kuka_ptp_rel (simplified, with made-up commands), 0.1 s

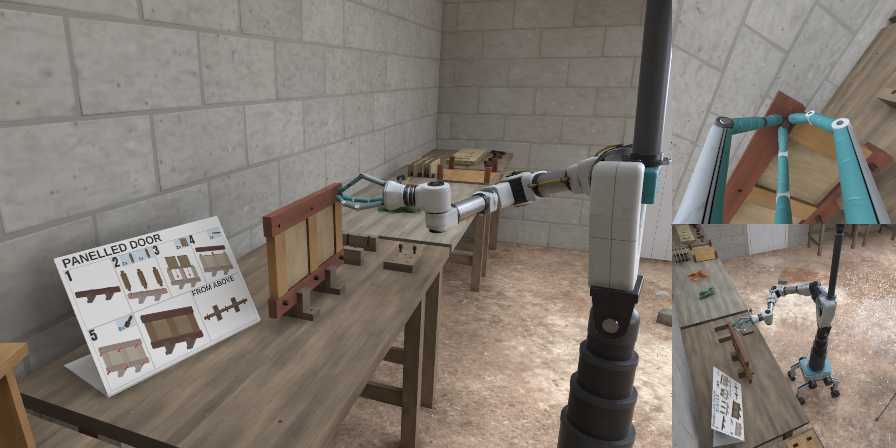R joints 72 36 -89 109 -18 -63 -87, 764 -17 1096, 98 19 -7, -7 -2 -100, 11, tips 0 -10 197, 11 8 199, -11 5 198. Torso joints 328. Base. Camera -79 1221 1439, 55 -79 -28, -82 -57 0

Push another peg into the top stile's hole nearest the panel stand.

PTP_REL {A1 -0.20, A2 0.44, A3 -0.06, A4 1.17, A5 -0.18, A6 -0.72, A7 -0.10}
GRIP(9.4)
SET_thumb({thumb_x 0.0, thumb_y -1.0, thumb_z -0.7})
SET_index({index_x 1.5, index_y 0.3, index_z -0.8})
